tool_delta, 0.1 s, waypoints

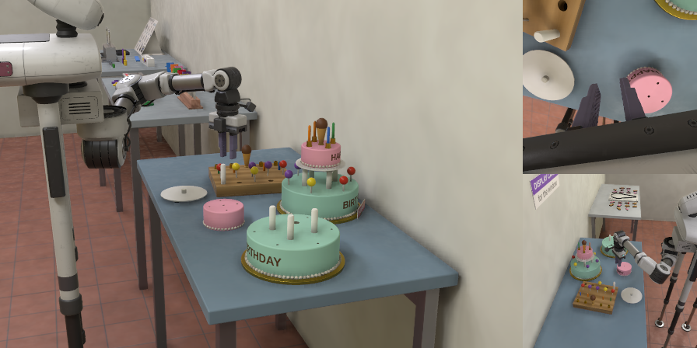R -99 539 1881, 0 100 0, 77 0 -63, 28. Base. Camera 709, 0 30 95, 100 0 0

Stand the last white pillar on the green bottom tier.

R551439511500500501500 B500500500
